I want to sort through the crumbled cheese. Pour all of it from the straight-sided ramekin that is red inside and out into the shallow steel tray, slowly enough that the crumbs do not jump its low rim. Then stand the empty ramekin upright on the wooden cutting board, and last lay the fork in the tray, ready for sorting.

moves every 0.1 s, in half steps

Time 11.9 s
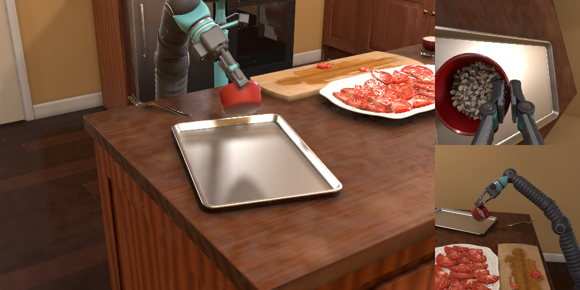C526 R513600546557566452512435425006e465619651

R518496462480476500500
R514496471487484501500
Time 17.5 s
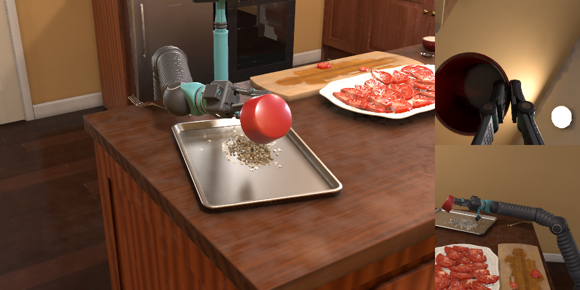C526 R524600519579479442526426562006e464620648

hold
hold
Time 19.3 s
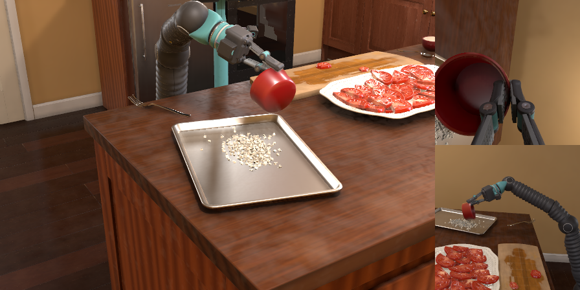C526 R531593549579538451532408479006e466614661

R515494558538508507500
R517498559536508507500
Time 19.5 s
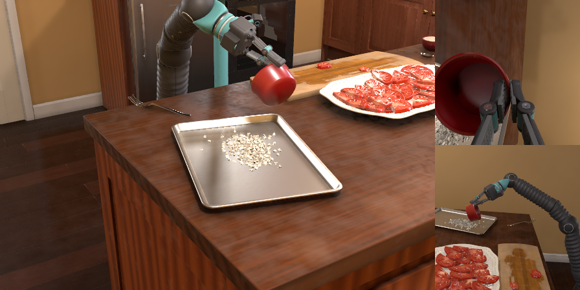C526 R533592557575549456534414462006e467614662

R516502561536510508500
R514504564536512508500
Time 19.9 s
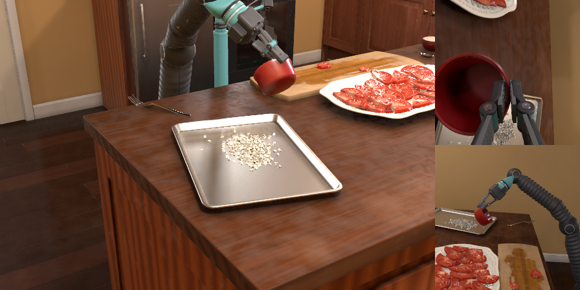C526 R536593568569563463534427440006e470614663

R516512561535516510500
R514512564533518509500
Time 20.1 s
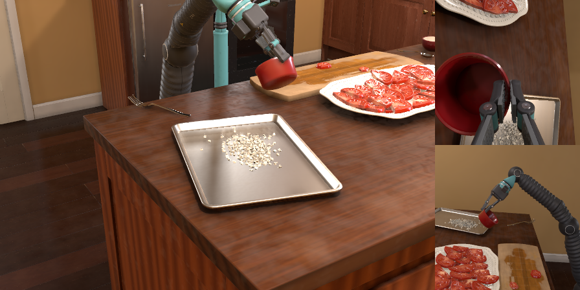C526 R538595577563571469533439427006e471614664

R516516561533520509500
R516516561531522509500
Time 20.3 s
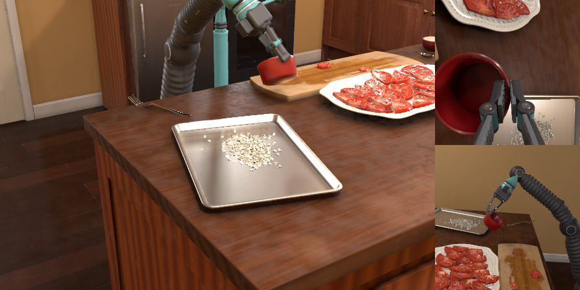C526 R539596583558577473529450418006e473613665

R514518556530524506500
R512518555528526505500
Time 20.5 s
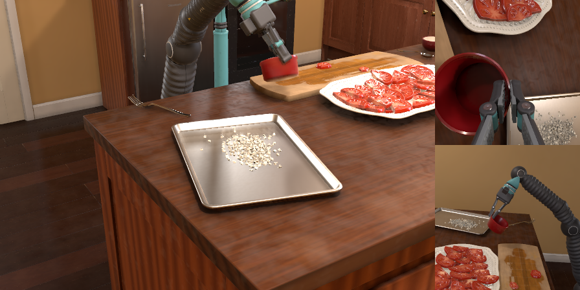C526 R541598589553581477522460411006e474613668

R513518553529526503500
R513516551527528503500
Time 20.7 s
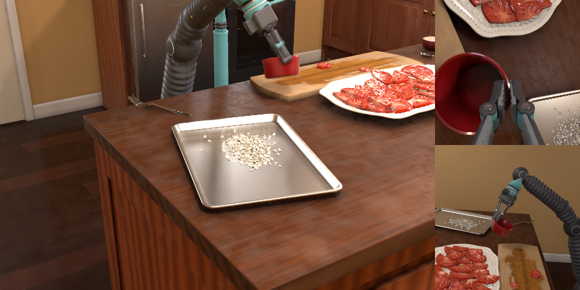C526 R542600595550584480513470406006e474612671

R511518550527530503500
R511516552525530502500
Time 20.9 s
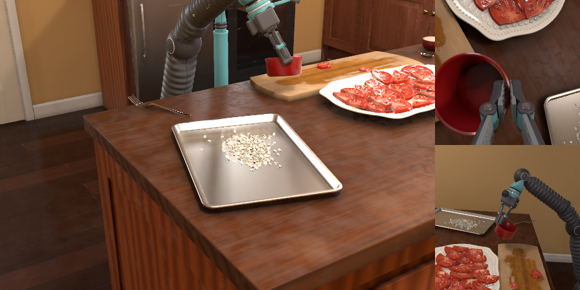C526 R543602601547587483503479402006e473611674

R513518553524530499500
R515518558525530497500
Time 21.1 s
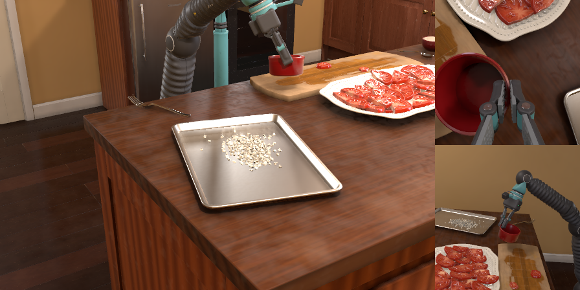C526 R545605606545588485491488401006e472610678

R516520565525530497500
R517524568523530497500
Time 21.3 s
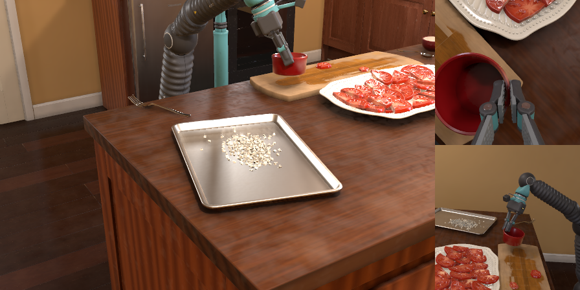C526 R546606611544589488483495402006e470609682

R512534555519522497500
R505548530510512498500
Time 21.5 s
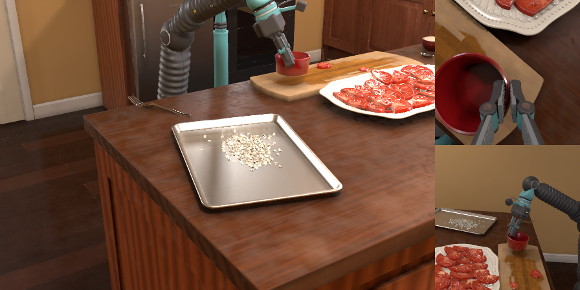C526 R548609618544589490472503404006e467608687

R502546510
R500528504
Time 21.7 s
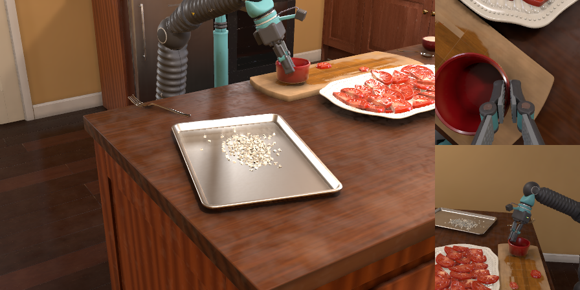C526 R548616621544589491469505405006e464607690

R500510500
R498502499
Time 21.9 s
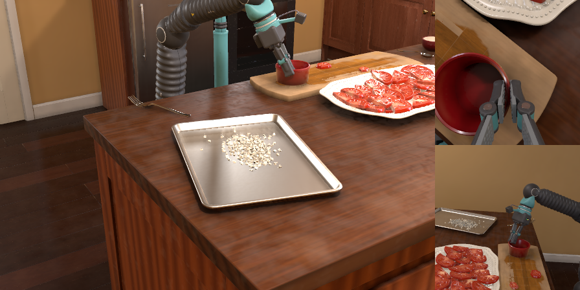C526 R548617621544589491469506405006e464607691

R499502497500500500500
hold
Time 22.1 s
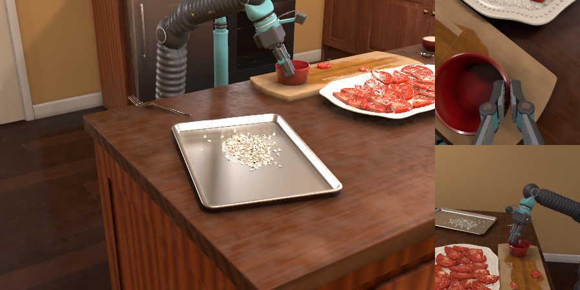C526 R548617621544589491469506405006e464607691

R500500500500500500524
hold
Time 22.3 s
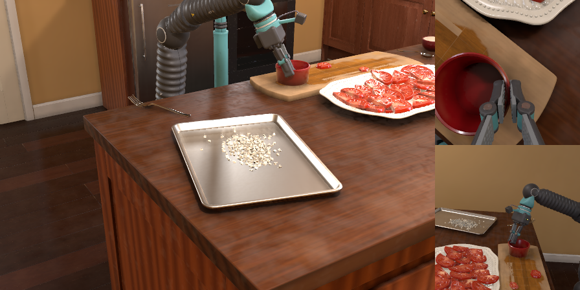C526 R548617621544589491469506405006e464607690

hold
hold
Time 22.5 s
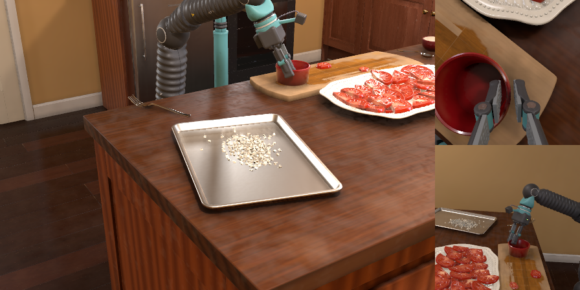C526 R548617621544589491469506405015e464607690

R500500500
hold
hold
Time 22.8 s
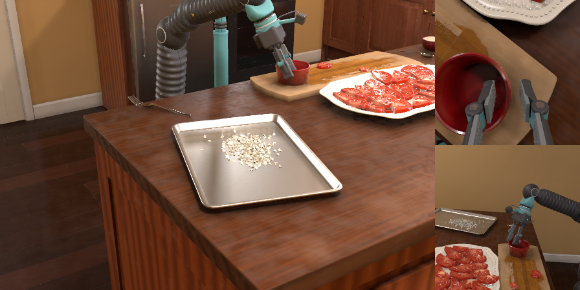C526 R548617621544589491469506405030e464607691

hold
R496478500
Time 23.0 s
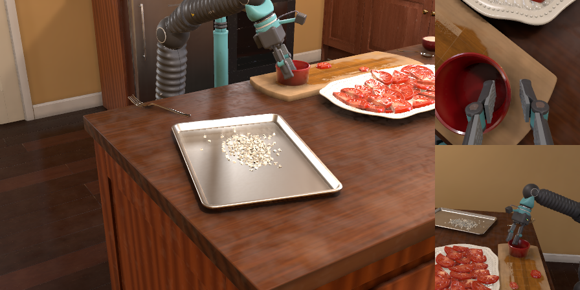C526 R548617621544589491469506405030e464607691

R487456501500500500494
R468444498498502499500
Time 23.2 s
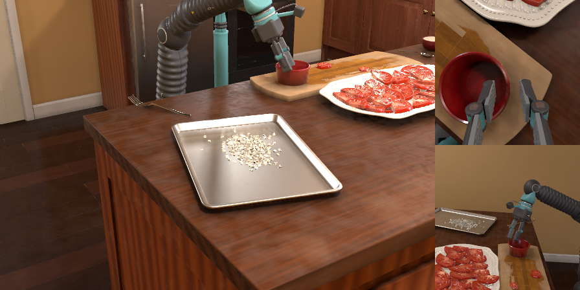C526 R546611621544589491469506405030e465607689

R450444490497502497500
R426464480493504495500
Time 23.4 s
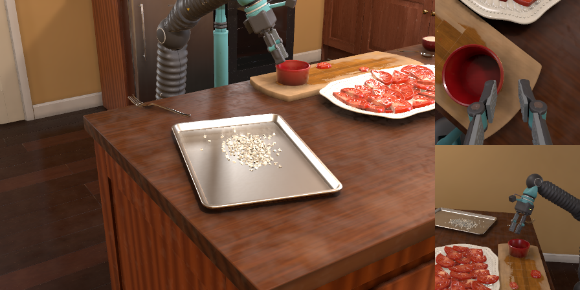C526 R542607620545589490468505405027e464607689

R408492472492506494500
R399504471490508494500
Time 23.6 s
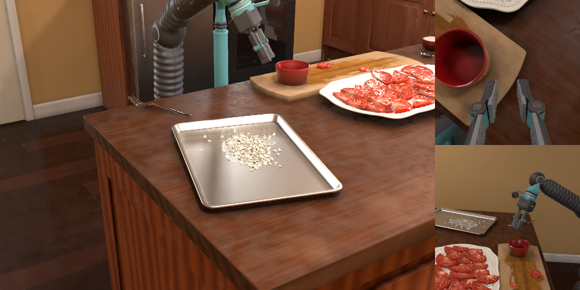C526 R530606616548587485466503406024e460607693

R398506468489508495500
R398508468489508495500
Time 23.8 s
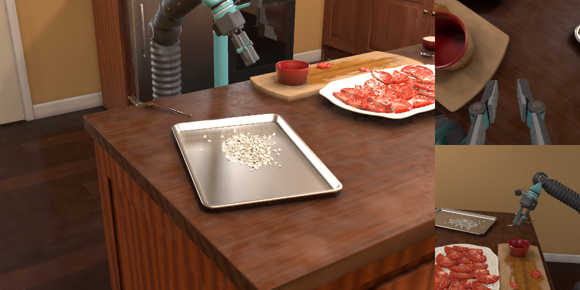C526 R519606612549585480463500407024e457606698

R398512468489508495500
R400512469490510494500
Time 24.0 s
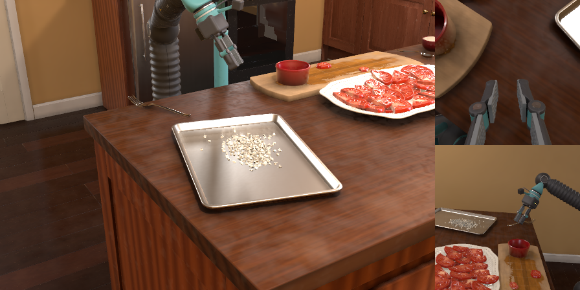C526 R508608609551583476461497408024e455607703

R401514467490510494500
R399516466489508495500
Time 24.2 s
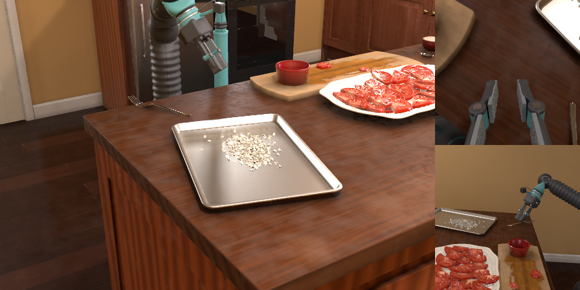C526 R498609605553580471457495410024e455607706

R398518468489508495500
R400520469489508495500
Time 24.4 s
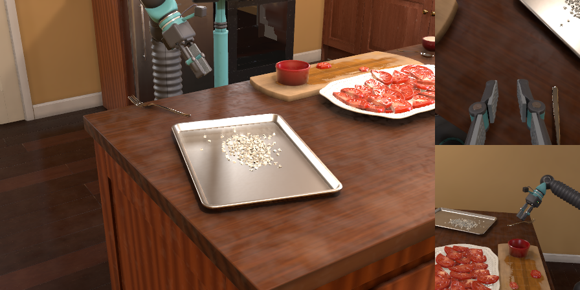C526 R489610603553578468456493411024e456607708

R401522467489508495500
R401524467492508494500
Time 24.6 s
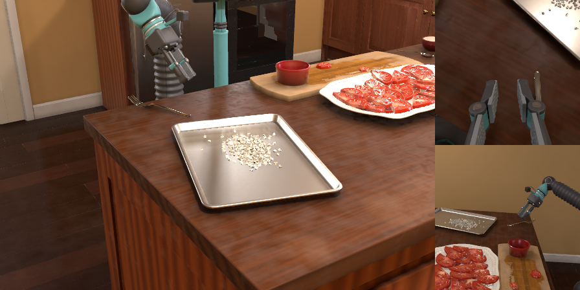C526 R479612599554575463453491412024e457607709

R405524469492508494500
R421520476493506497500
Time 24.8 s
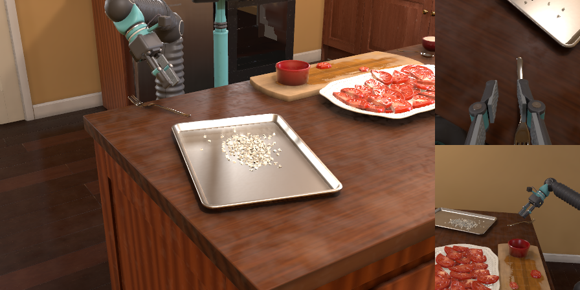C526 R466615595555572458450489414024e458607707

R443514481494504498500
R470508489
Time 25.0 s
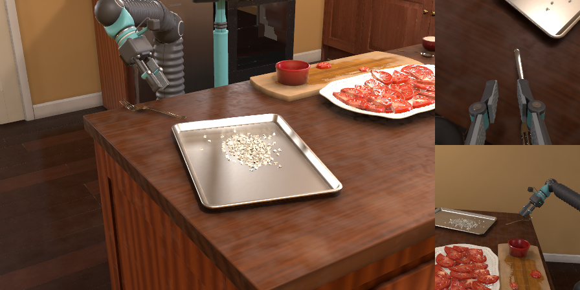C526 R461617593556571457449488415024e458607705

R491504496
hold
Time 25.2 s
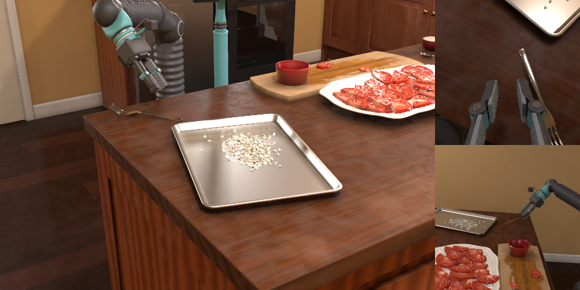C526 R461617593556571457449488415024e458607705

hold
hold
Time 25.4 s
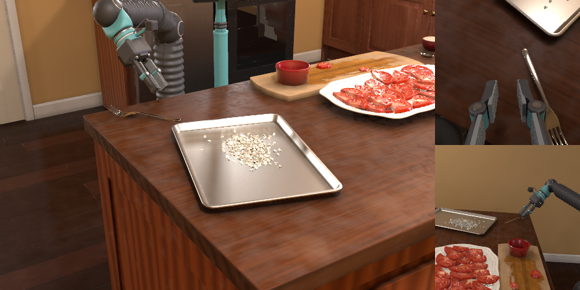C526 R461617593555571457449488415024e458607705

R499500497
R492504484500492500500
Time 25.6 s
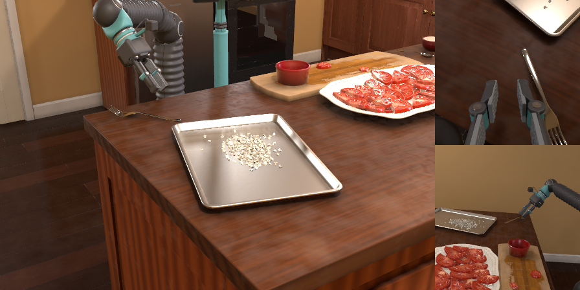C526 R461617593556571457449488415024e458607705

R483508467500484500500
R473514445500474500500
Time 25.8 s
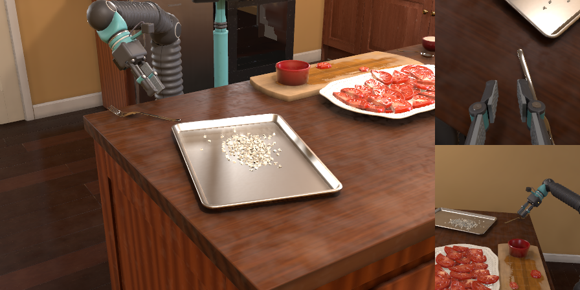C526 R459618588558571461456488411024e456606700

R468520437500466500500
R473540445501472498500
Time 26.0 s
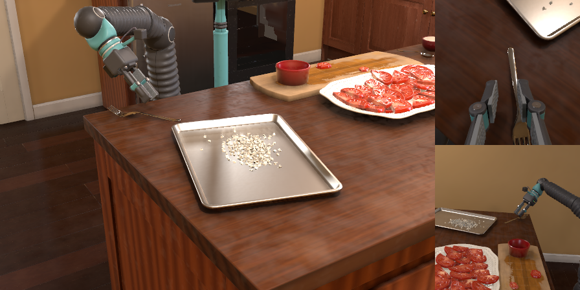C526 R455621581563571469467488406024e452607688

R483550467498484499500
R495538487498494499500
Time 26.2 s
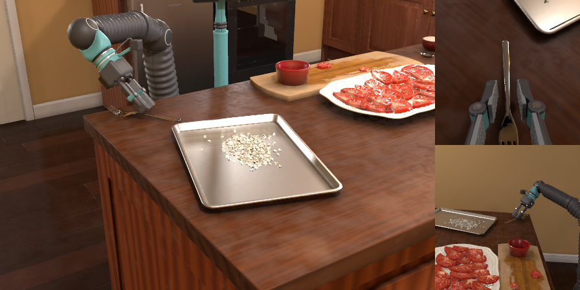C526 R454626579565571471472487405024e450608683

R497522497500498500500
R499510502
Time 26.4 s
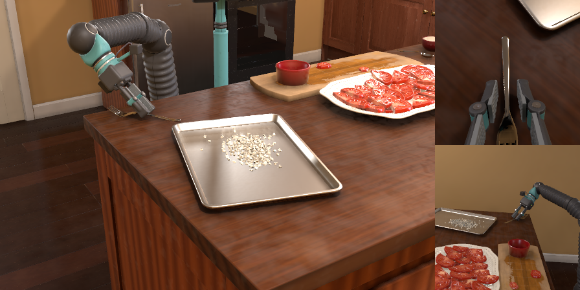C526 R454628579565571472472488405024e450608683

R500504500
hold
R500500500500500500476
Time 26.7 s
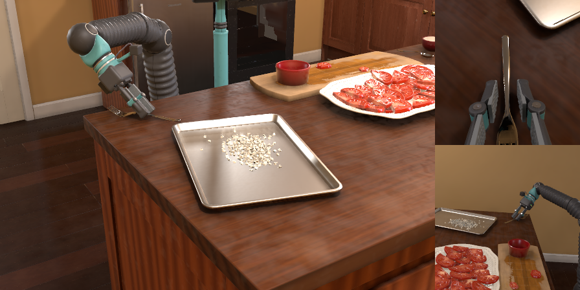C526 R454628579565571472472488405024e450608683

hold
hold
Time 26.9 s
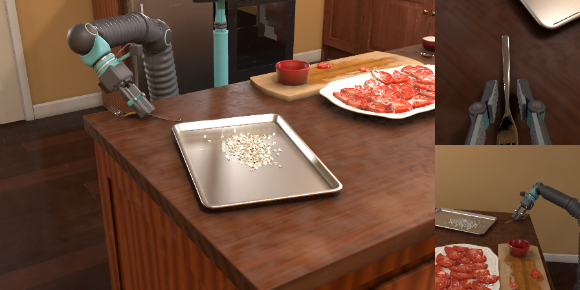C526 R454628579565571472472488405024e450608683

hold
hold
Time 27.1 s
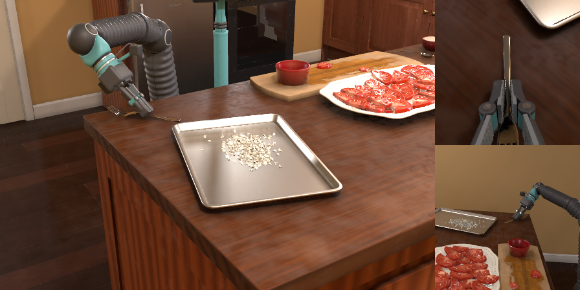C526 R454628579565571472472488405007e450608683

hold
hold
hold
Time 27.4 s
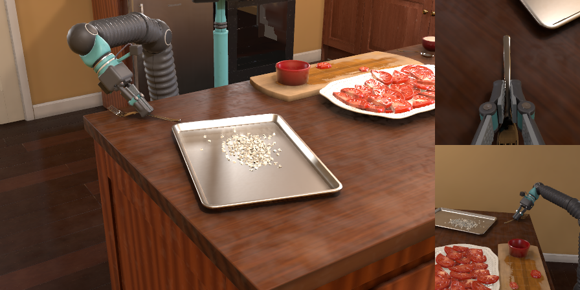C526 R454628579565571472472488405006e450608683

R500476500
R502452496500502500500
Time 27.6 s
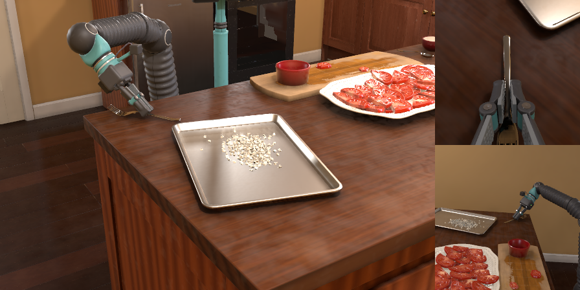C526 R454627579565571472472488405006e450608683

R515438480500508500500
R530438459500516500500
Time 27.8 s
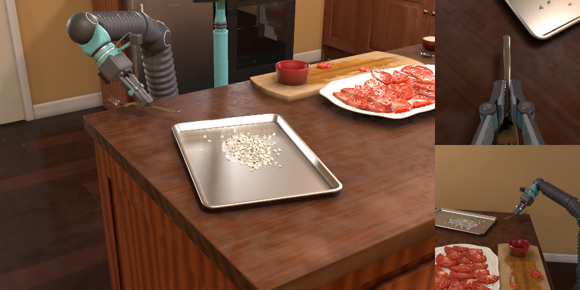C526 R455620577564571470470488406006e449608680

R548460438500528500500
R562488420498536499500
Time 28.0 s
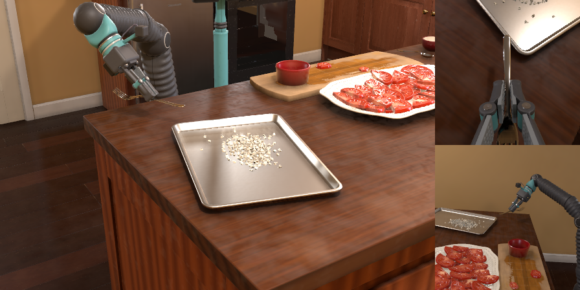C526 R458615573561572467464488407006e450609677

R568502411498540499500
R568504411498540499500
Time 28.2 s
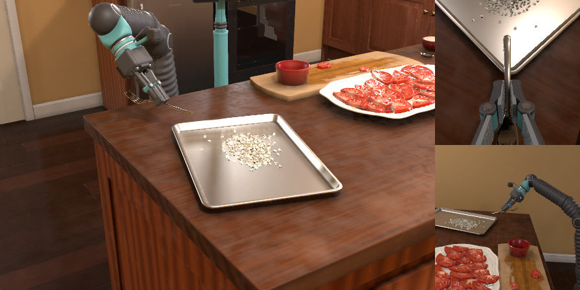C526 R467615561555572457449488415006e452610674

R568506411498540499500
R568506411496540498500
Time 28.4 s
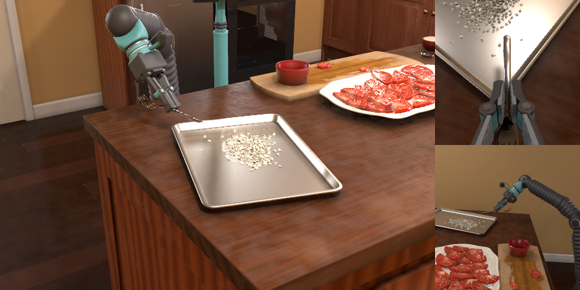C526 R475616552548572450437488423006e454611670

R566508410498540499500
R566508410498540499500
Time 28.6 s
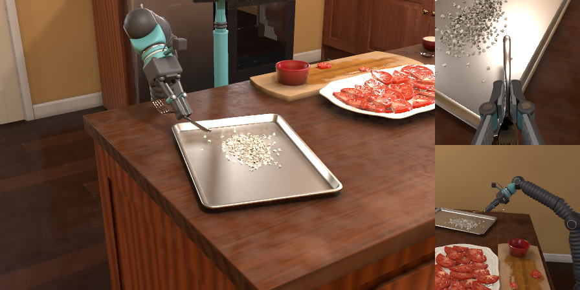C526 R482616542540572443426488433006e457612665

R568510411498540499500
R564510414497538501500
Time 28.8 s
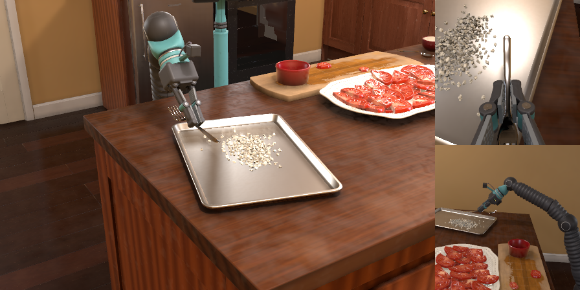C526 R487617535534572439420488442006e461616657

R554510429497532501500
R539508449498522499500
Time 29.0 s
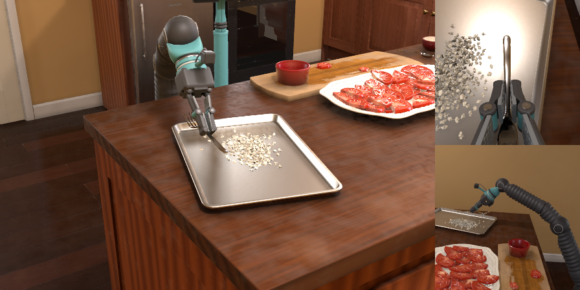C526 R495619525523572434411488455006e466620648

R519502475498512499500
R506502492
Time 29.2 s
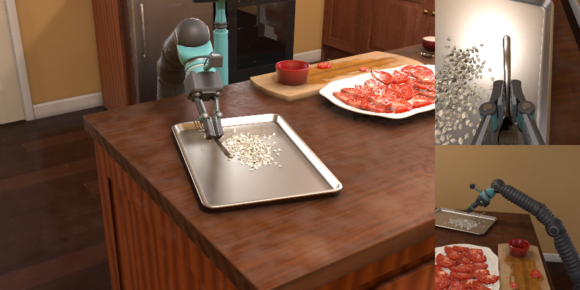C526 R498619522521571433409488459006e468623645

hold
hold
